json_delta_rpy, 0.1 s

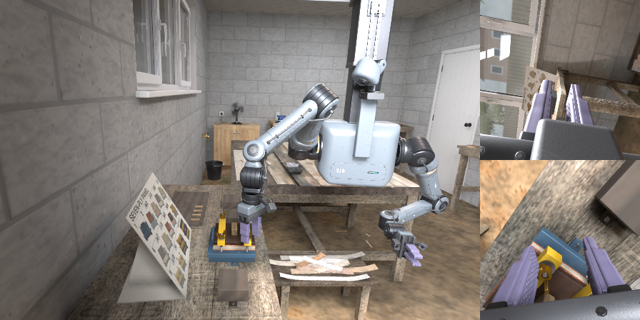R 441 -421 118, 0 0 -100, 86 -51 0, 52. L 326 173 19, 100 0 -1, -1 -1 -100, 20. Base. Camera 1318 -353 597, -96 -12 -24, -13 99 3

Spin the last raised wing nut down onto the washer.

{"right": {"position": {"x": 2.8, "y": -11.3, "z": -0.2}, "grip": 0.55}}
